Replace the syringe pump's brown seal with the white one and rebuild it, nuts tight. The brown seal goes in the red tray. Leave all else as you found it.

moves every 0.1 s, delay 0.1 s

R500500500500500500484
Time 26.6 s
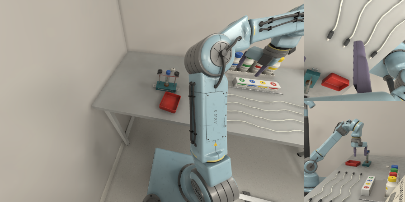C553 R613580349506600498553495415072e536541319

R491500503501498501500
R477500507503494502500
R462499511505490502500
R452499515506488502500
R446499517507487503500
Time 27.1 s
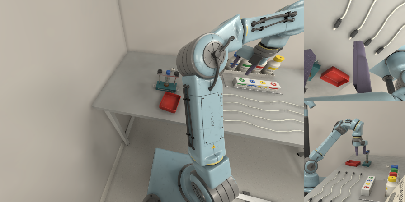C553 R601579353504600504562501421056e530540316

R445500517507486503500
R445500516508486502500
R444499517508486502500
R445499517508486502500
R444499517508486501500
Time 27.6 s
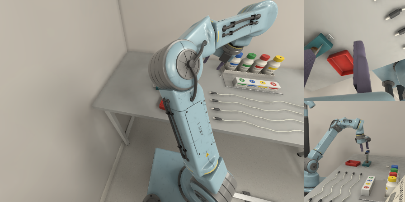C553 R574579361497598517578513439056e511538304

R445499517508487500500
R444499517509487500500
R447500517509487500500
R448501516508487500500
R459504513507490500500
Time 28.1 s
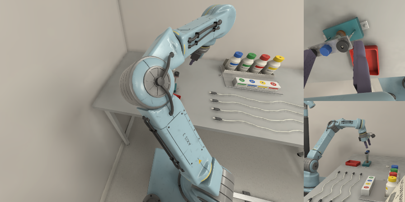C553 R541579371490594532592521466056e495541294

R472508508505493500500
R486507504
R494503502501499500500
hold
hold
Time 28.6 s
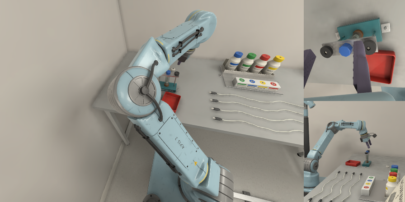C553 R530581374487592537594523476056e488545291

R500501500499500500500
R495502499496502500500
R488504498492505499478
R480507496488509498500
R476509495484511498500
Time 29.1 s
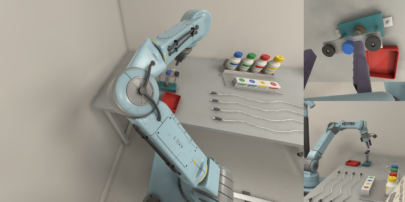C553 R527582373490595530593520469052e487546292

R474509495483512497500
R474510495483512496500
R477512495486510497500
R484515497490508498500
R492516498495504499500
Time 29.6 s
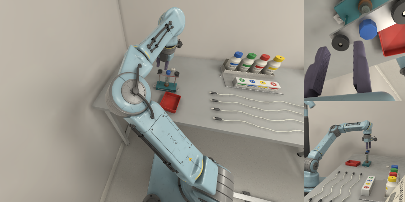C553 R514588371499600505586503448034e483553296

R497515500498501499500
R500509500
hold
hold
hold
R499501500500500500495
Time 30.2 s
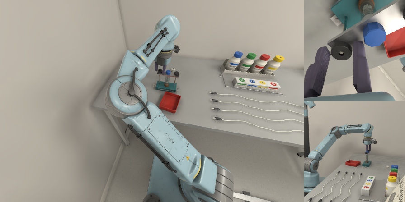C553 R512594370500600500583499445034e481557297

R498502500500500500482
R498502501
R498501501
hold
R500500500500499500500
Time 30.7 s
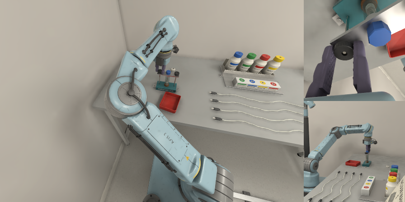C553 R511594371500600500584500445025e480557297

R500500501500494500500
R501500501500487500500
R501500502500477500500
R501500503500466500500
R501500505500455500500
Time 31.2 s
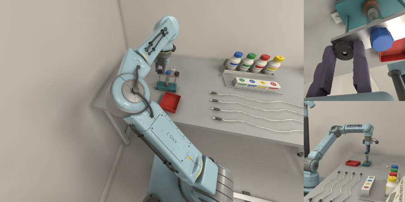C553 R511594372500600500595500468024e482554297

R500500506500447500500
R499500506500444500500
R498500506500444500500
R497500505500444500500
R496500504500445500500
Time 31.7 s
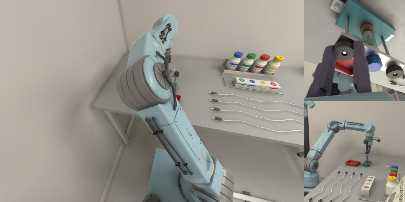C553 R511594374501600500584500555024e495542295

R495500503500444500500
R494500502500444500500
R494500501500444500500
R494500500500444500500e516492500
R494500499500445500500
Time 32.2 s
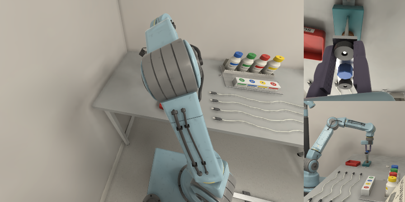C553 R508594376501600500493500600024e508534294

R495500497500444500500
R495500496500444500500
R496500496500444499500
R497500495500444499500
R498500495500445500500
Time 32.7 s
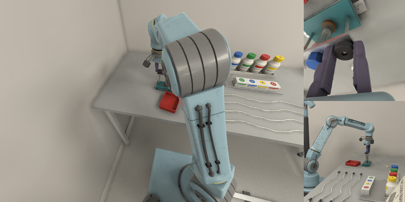C553 R506594374501600500406501533024e517530294

R500500495500444500500e512494498
R501500495500444500500e511495497
R502500495500444500500
R503500496500445499500
R503500497500447500500
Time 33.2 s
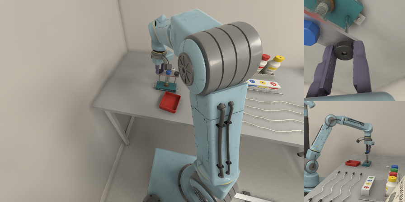C553 R506594371500600500424500435024e524526293

R504499498500447500500
R504499499500447500500
R504499500500448500500
R504499501500448500500
R504499502500449500500e507499502
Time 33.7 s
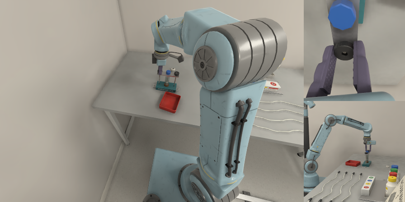C553 R509594370500600500513500401024e531525293

R504499503500449500500e506500502
R503499504500449500500e507501504
R502499504500452500500e507501505
R501499504500460500500
R500499503500471500500
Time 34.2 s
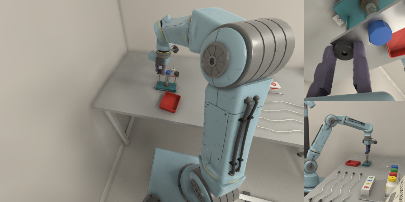C553 R511594371500600500587500451024e535525295

R500499502500486500500
hold
hold
R499499500500501500510
R499499500500501500506
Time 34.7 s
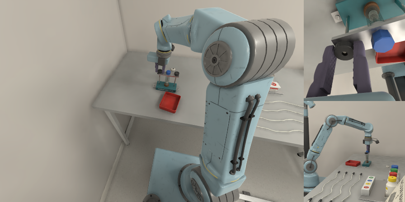C553 R512594372500600500595500469024e537525296

hold
hold
R499500500500502501503
R501500499500506501500
R502501497500514500500
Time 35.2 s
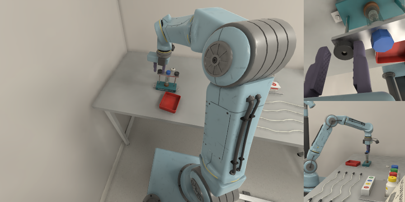C553 R512594371500600500595500467033e537525295

R501501496499527500500
R498500495499538500500
R496500496500545500500
R495500496500549500500
R495500497500550500500
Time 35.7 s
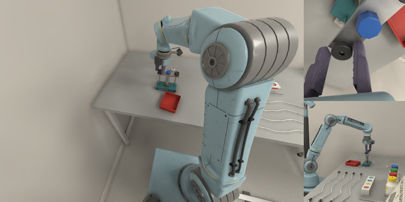C553 R511594369500600500557500418033e535524294

R494500498500550500500e488501496
R493500499500551500500e486502497
R492500501500552500500
R493500502500552500500
R494501503500552500500
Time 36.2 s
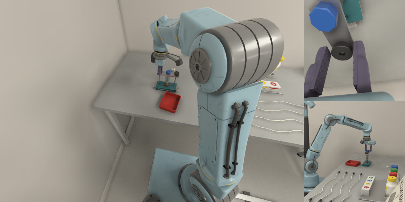C553 R508594369500600500465500406033e529525292

R495501504500553500500
R495500506500553500500
R496500507499554500500e483506504
R498500507499556500500e482507504
R499500507500557500500e484507504
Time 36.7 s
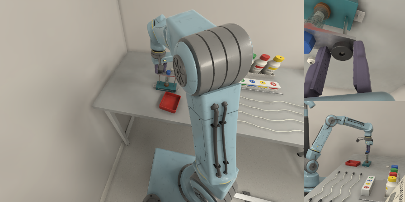C553 R505594372500600500402500480033e522527293

R501500508500558500500e484508504
R503500508500558500500
R505500507500557500500
R506500505500557500500
R507500504500558500500
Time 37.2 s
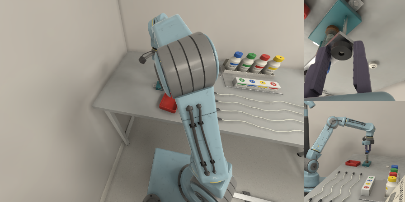C553 R506594376500600500437500578033e513531295

R507501502500557500500e481510502
R508501501500557500500e479511501
R507500499500557500500e480511500
R508500497500558500500e480511499
R507500496500558500500e479513499
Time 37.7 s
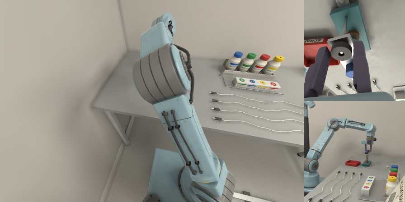C553 R510594376501600500539500592033e504536295

R506500495500558500500e477515499
R504500494500558500500e475518500
R502501492500557500500e474520500
R501501492500557500500e474523501
R500500492500557500500e474526503
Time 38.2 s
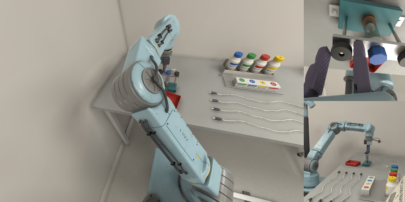C553 R513594373500600499600500507033e491545295

R498500493500555500500
R497500496500545500500
R496501498500533500500
R498501499500517500500
R499500499
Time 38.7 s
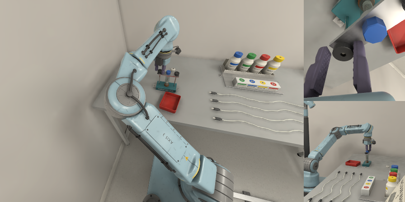C553 R511594370500600500573500432033e479558297

hold
hold
R500500501500500500483
R499500501
hold
R500500500500498499500
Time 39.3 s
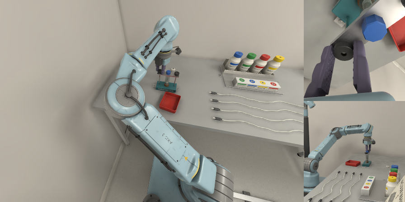C553 R511594370500600500572500430025e479559298

R501500501500488499500
R501501502500475500500
R502501504500460500500
R502501505500448500500
R501501506499443500500
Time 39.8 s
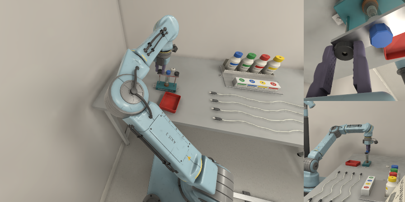C553 R511594371501600500592499461024e483554296

R500501506499442500500
R499501505500442500500
R498501505500443500500
R497501504499443500500
R496501503499442500500
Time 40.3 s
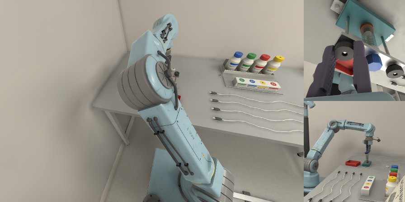C553 R511594375500600500578500563024e497540294

R495501502500442500500
R495501501500443500500
R495501500500442500500e517492501
R495501499500443500500
R496501498500443500500
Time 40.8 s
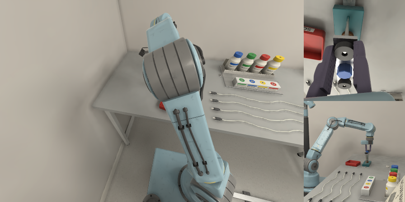C553 R508594375500600500480500598024e509533295

R496501497500442500500
R497501496500442500500
R498501496500443500500
R499501495500443500500
R500501495500445500500e511494497
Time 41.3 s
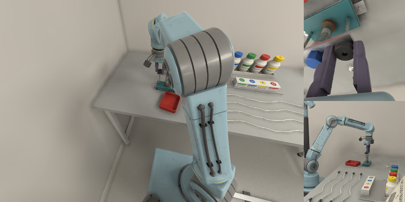C553 R506594373500600499404500528024e519529294

R502501495500445500500e510495497
R502501496500445500500
R503501496500446500500
R504501497500446500500
R504501498500448500500
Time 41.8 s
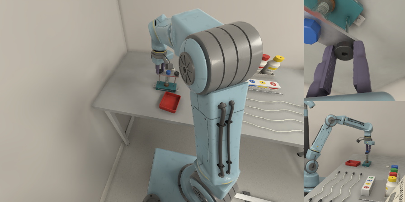C553 R507594370501600499427500431024e525526293

R505501499500448500500
R505501500500448500500
R505501501500449500500
R505501501500450500500
R504501502500450500500e506500502
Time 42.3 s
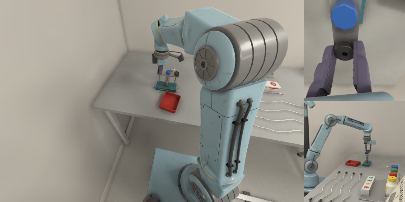C553 R509594370501600499517499401024e532525293

R504501503500450500500e505500503
R503501503500458500500
R502501503500466500500
R501501502500480500500
R500501500499492500500
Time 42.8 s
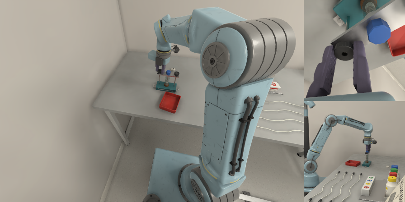C553 R511594371501600500581499441024e536525295

R500501500
hold
R500501500500501500510
R500501500500501500506
hold
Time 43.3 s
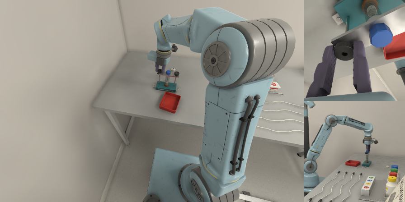C553 R512594371500600500588499452025e536525295

hold
R500500500500501500503
R501500499500504500500
R502500497500509500500
R501500496500520500500
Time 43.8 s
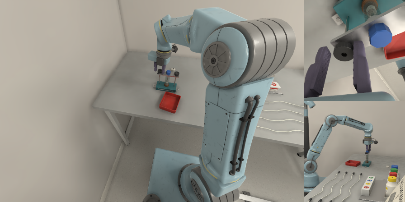C553 R512594371501600500586499449033e536525295

R498500496500532500500
R495500496500542500500
R494500497500547500500
R494500498500550500500
R493500499500551500500e488501497
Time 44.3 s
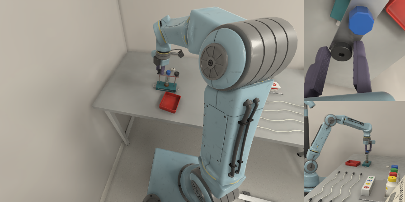C553 R511594369501600499548499412033e534524293

R493500500500551500500e486502497
R493500501500550500500
R494500503500551500500
R494500504500552500500
R494500505500554500500
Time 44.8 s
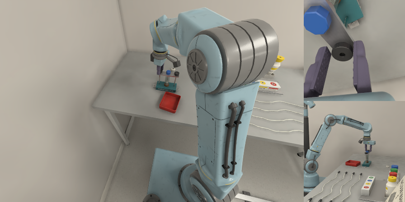C553 R507594369500600499448500415033e527525292

R496500506500555500500
R497501507500556500500
R499500508500556500500e483507504
R500500508500555500500e482508504
R502500507500556500500e483508504
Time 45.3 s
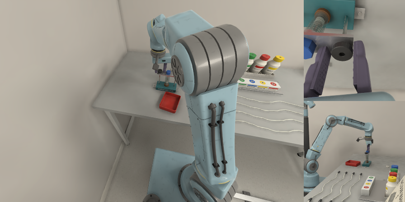C553 R505594372500600500400500492033e520528294

R504500506500556500500
R505500506500556500500
R506501505500556500500
R507501504500556500500
R507500502500555501500e482509501
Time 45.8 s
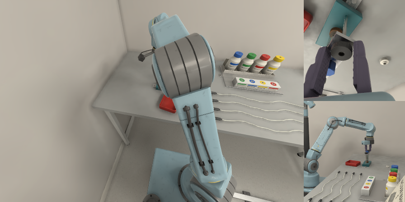C553 R507594376501600500453500588033e512532295

R507500500500555501500
R507500498500556500500
R508500497500556500500
R507501496500556500500
R505500494500556500500e475516499
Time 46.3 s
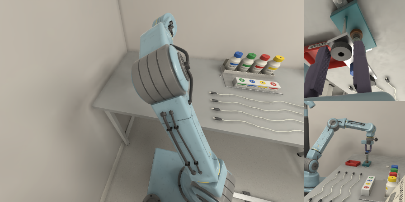C553 R511594376500600500553500585033e502537295

R503500494500555500500
R502500493500556500500
R502500492500556500500
R499501492500556500500
R498501493500553500500
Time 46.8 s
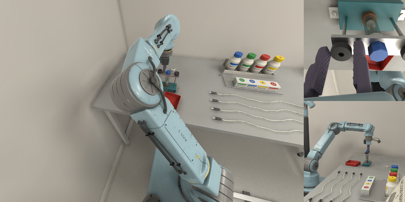C553 R513594373500600500600500504033e488547295

R497500496500543500500
R496500498500531500500
R497501499500517500500
hold
hold
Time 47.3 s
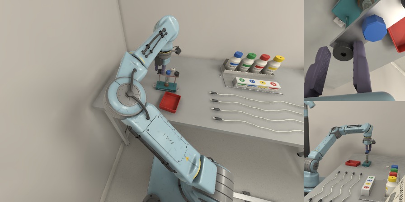C553 R511594370500600500572500431033e480558297

hold
R500499501500500500483
hold
hold
R500500501499497500500
R500500501499487500500
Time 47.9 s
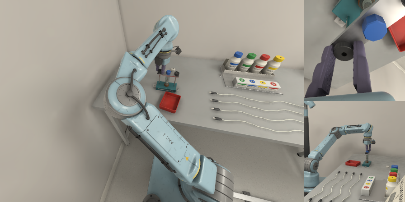C553 R511594370500600500572500430026e480558297

R501500502500475500500
R502500504500460500500
R502500505500448500500
R501500506500443500500
R500500506500442500500
